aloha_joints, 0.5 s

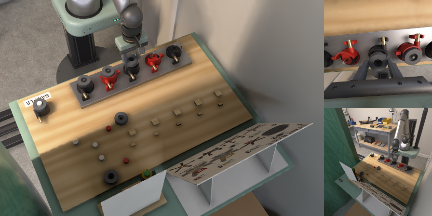R joints 15 14 21 120 -7 47 11, 451 28 891, 0 0 -100, -1 -100 0, 48. Torso joints 422. Camera 1214 -358 1988, -41 30 -86, 49 87 7
[0.260, 0.250, 0.373, 2.091, -0.127, 0.824, 0.194, 0.44, 0.422]

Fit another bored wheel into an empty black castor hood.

[0.254, 0.269, 0.367, 2.103, -0.138, 0.795, 0.204, 0.32, 0.422]
